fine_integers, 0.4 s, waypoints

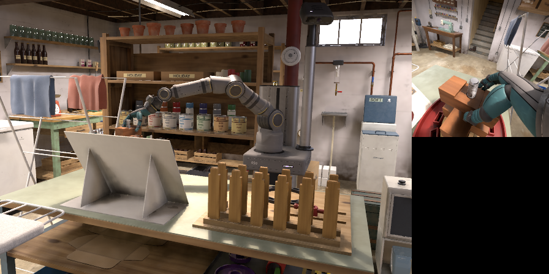R 450 -541 232, 53 -7 -85, -14 -99 0, 57, tips 13 4 104, 20 74 105, 5 74 105. Base. Camera 1757 325 461, -92 -36 -17, -37 93 1
44962,-54066,23162,29739,-2029,8582,5731,1284,445,10433,1971,7437,10527,534,7434,10513,0,0,0

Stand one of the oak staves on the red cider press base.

43110,-51206,28260,29737,-2031,8582,2869,1292,1975,10438,1970,5910,10531,532,5939,10519,1,6,0
